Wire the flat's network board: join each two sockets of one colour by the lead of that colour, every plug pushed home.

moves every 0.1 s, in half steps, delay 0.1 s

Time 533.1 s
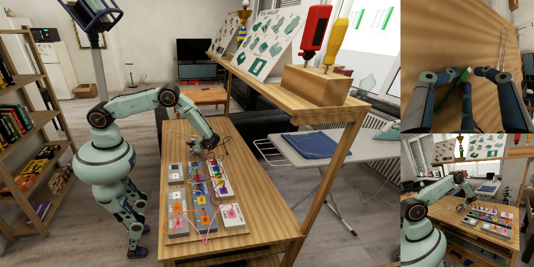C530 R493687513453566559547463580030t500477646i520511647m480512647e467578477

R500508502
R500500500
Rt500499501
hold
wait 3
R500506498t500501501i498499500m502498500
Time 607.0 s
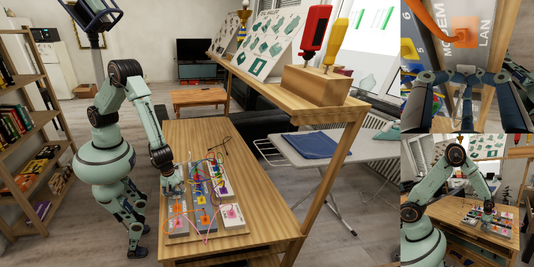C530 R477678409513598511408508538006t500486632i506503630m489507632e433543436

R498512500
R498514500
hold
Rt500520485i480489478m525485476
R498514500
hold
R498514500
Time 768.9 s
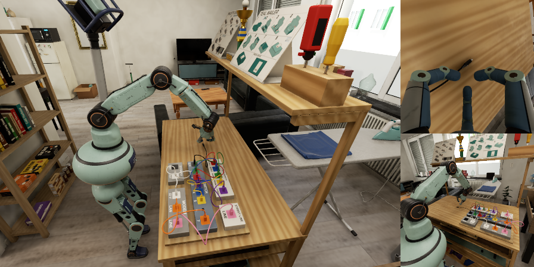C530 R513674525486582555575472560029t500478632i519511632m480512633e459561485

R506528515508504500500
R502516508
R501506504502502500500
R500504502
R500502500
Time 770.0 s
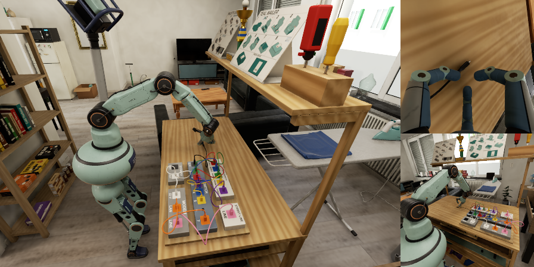C530 R513681529487580559576470557029t500478632i519511632m480512633e462567487

R494532520
R496530517
R495524514
R496518509
R499510504
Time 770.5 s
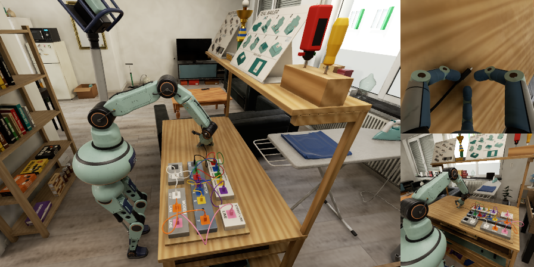C530 R512689534487580559576470557029t500478632i519511632m480512633e464571489

hold
hold
hold
R500502500
R500506500500502500500
R500510500
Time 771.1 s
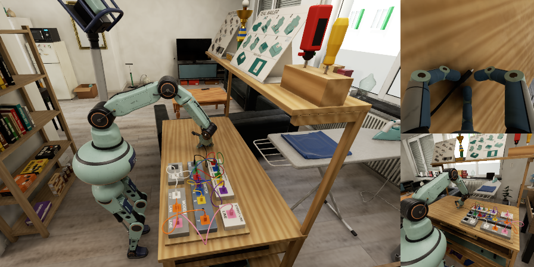C530 R512690534488580559576470557029t500478632i519511632m480512633e464572489

R500510500
R500510500
R500500500
Rt500499501
hold
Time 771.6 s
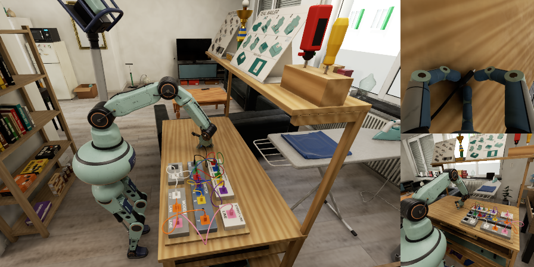C530 R512691534488580559577470557029t500478632i519511632m480512633e464573489

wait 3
R500504500t500499500
R500506500t500505500i496498501m504497500
R500506500
Ri496497500m505497499
R502504501502500500500t500504500i495497499m505497499
Ri495497500m504497500
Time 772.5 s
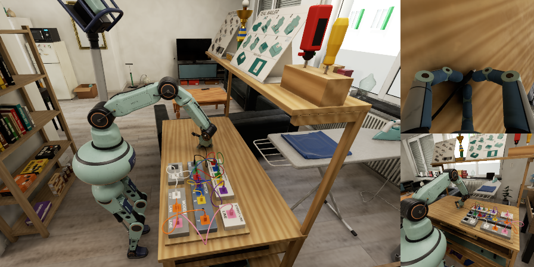C530 R512691534487580559577470557018t500483632i515508633m485509632e464573489

Rt500504500m504497500
Rt500504500i496498500m504497500
Rt500504500i496498500m504497500
Rt500500499i498499499m501499499
Rt500502497i496498496m504497496
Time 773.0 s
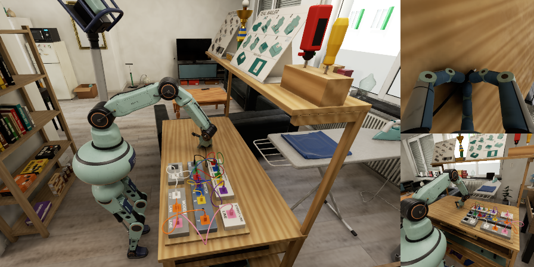C530 R512691534488580559577470557009t500486633i510506633m489507634e464573489

hold
R500496500i497498498
R500490500t500503498m505497496
R500482500i500499501
R498478500t500503499i499499501
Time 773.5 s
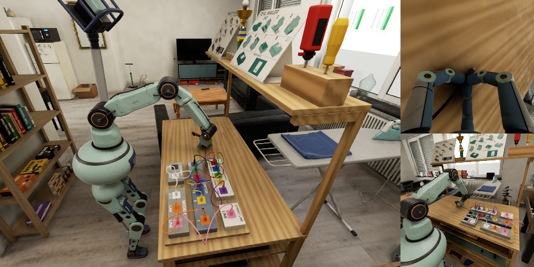C530 R512688534488580559577470556006t500487631i508504631m491506631e464572489

R500480500m503497498
R500484500m503496498
R500492500t500503498
hold
hold
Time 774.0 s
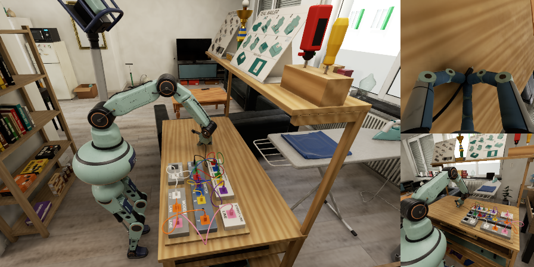C530 R512686534488580559577470556006t500487632i508504632m491506632e463569489

R498482499494500499500t500504498i498499499m504495496
R495464495489500496500
R488448491483498496500t500505497m505494495
R480438486476498495500i498499499
R472430478470498493500t500506497i497499499m506494495
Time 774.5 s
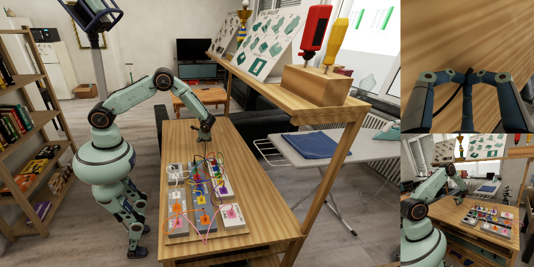C530 R509676532490587549575474560005t500487632i507504631m491506632e456557491

R462430468465498492500t500506496i496498498m507493494
R454436459463498492500t500507495i496497497
R448446453461498493500i496497497m508492493
R443458448461498493500
R443468441461500493500t500508495i497499499m509492492
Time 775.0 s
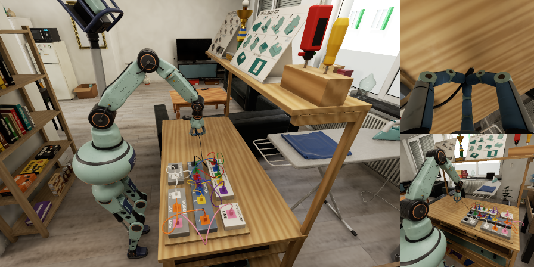C530 R497660520498598518573489568003t500488632i505502630m490505632e438536492

R444476437463500492500i498499501
R445482433463500492500
R447488430465498492500
R451494429468498493500t500507496i494497496m510495493
R452498425468500493500
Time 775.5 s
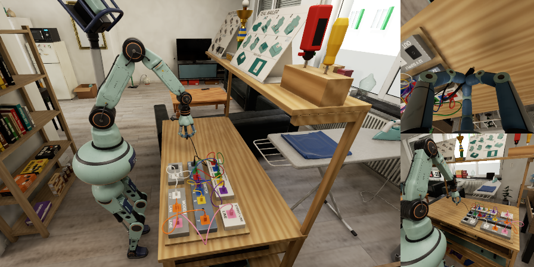C530 R483655501506599487572504569003t500488633i505503630m490505633e425526491

R453502423468500493500
R457504422468500493500
R461506421470502493500
R467510419470502493500i496498498m508494494
R473516418470502493500t500505497i496498499
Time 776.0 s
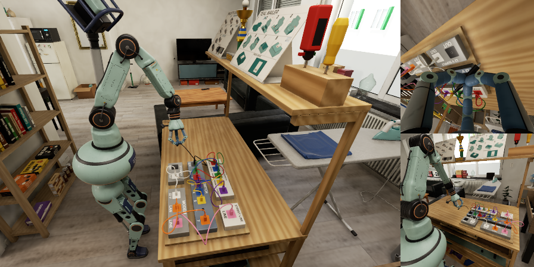C530 R473656479513591461573517566001t500489633i504502629m492506633e421524489

R485526426474502494500i497499499m506495495
R491536436480504494500t500504497
R495542454486506495500t500504498i498500500m504496496
R499542469493506497500t500503498i500500501m503497497
R500534484496504499500t500502498i500501501
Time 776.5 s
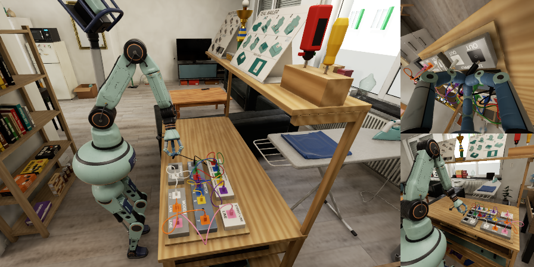C530 R470665463516583447577524560000t500490633i505502631m492505632e432531489

R500524492498504499500t500501500i503503502m499500500
R500514498
R500506498
hold
Ri501500500
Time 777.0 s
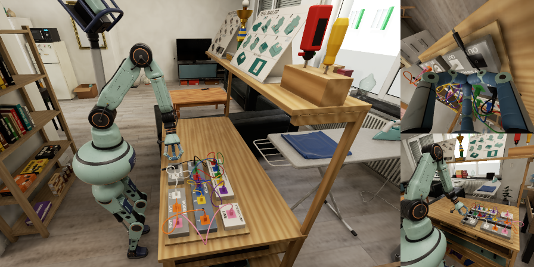C530 R470669462515583446578524558003t500491633i508505632m491505632e435533490

Rt500497500i503501500m498501500
R500494500505494505500t500486500i512506500m489507500
R498486500511486512500t500487500
R496480501518478514500
R498478499523474511500
R498480499525472509500
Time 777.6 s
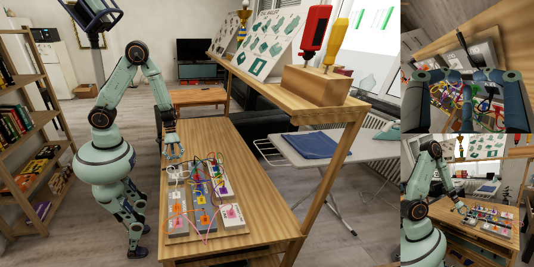C530 R470666463514589456568523569028t500478633i519511632m481511632e428528484

R496484499521474510500
R496488499516476509500
R498492499516478509500
R498494499514480507500
R500494498512482506500
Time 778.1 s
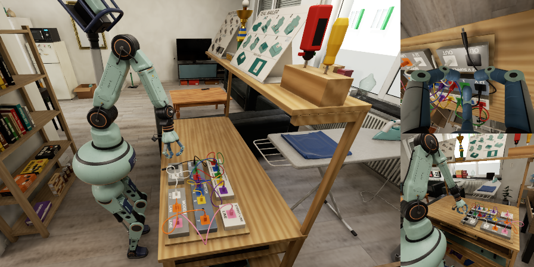C530 R469662463515596476549514586029t500477633i520511633m480512632e421523478

R498496499510484506500
R498496499508484508500
R498496499508484508500
R498498499510482508500
R497498497510480508500
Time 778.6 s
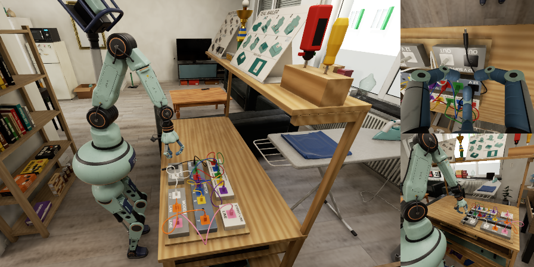C530 R469661462512598486535509593029t500477633i520511633m480512632e420522475

R497498497508480508500
R497498497509476510500
R495500497511472514500
R495500495514466517500
R495500495515460521500
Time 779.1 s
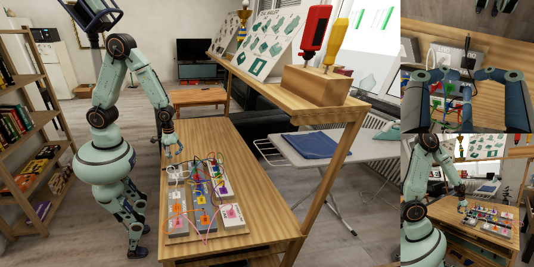C530 R467661462503600497513502599029t500477633i520511633m480512632e421523472

R494502493517454527500
R492504492515452529500
R492508492512452532500
R490512492508452535500
R488514493506454534500
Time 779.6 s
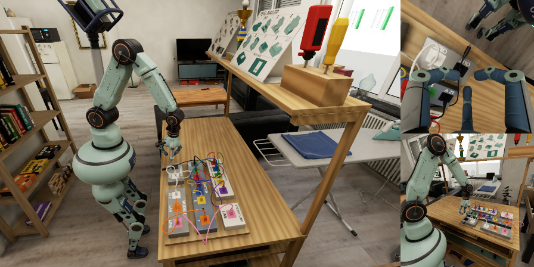C530 R464662460475597505471487595029t500477633i520511633m480512632e432531468

R488516493503458532500
R488520493501464529500
R488522494497470523500
R491520496498478517500
R491518498499484513500
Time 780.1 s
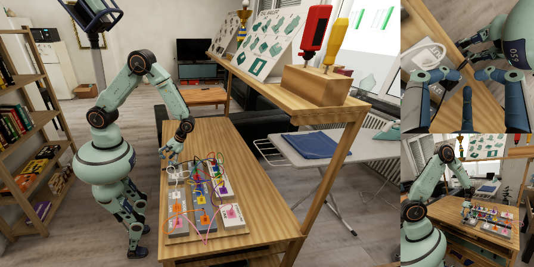C530 R460667457450587494446475580029t500477633i520511633m480512632e444540470

R494512499498490509500
R498508500
R498504500
R498502500500500500500
hold
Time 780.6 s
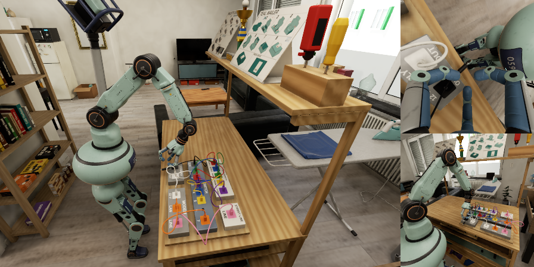C530 R459669457446584490443473577029t500477633i520511633m480512632e446543471

hold
R497508497t500501500m501499500
R493516496
R491522496
R489526496500498500500
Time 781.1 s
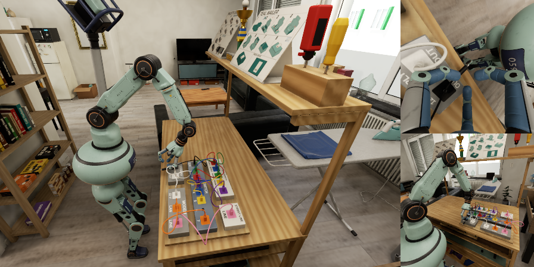C530 R458672457446584490443473577028t500478633i520511633m481511632e447544470

R489528496
R489524496
R491520498
R494514499
R498508499
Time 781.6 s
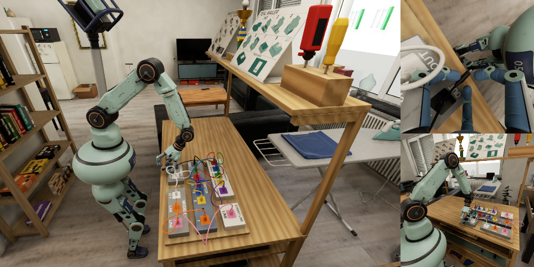C530 R455678456446584489442473577028t500478633i520511633m481511632e450547469

R500502500
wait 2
R500500500
R500504500
R500506500
R500506500
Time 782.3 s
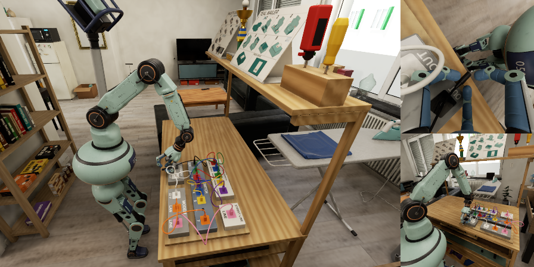C530 R455679456446584489442473577028t500478633i520511633m481511632e450548469

R500506500
R500500500
hold
hold
hold
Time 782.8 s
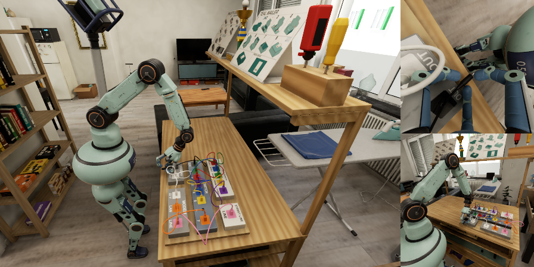C530 R455679456447584489442473577028t500478632i520511633m481511632e450548469

Rt500499500
hold
R500492502500502500500t500498500m499501500
R503478503
R504466507500504500500
R504460516500504500500t500501500
R505456521500504500500t500501500
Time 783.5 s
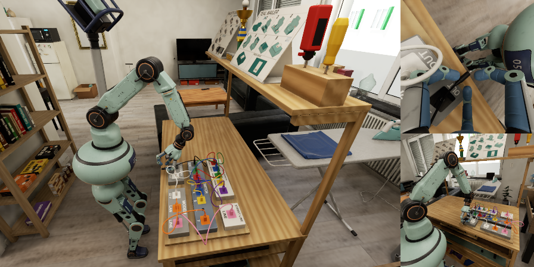C530 R456674457447584490444473578030t500476632i520511633m480512632e447543470

R504456526500506500500
R503458530500506500500
R501466529500504500500
R500472527502504501500
R501480520
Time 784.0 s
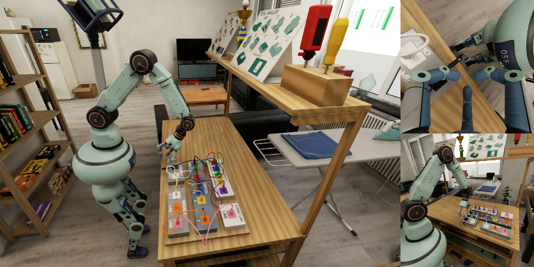C530 R457663465447584492447474580029t500477632i520511633m480512632e441537474

R501488514500502500500
hold
hold
hold
Rt500498502i502501502m498501502
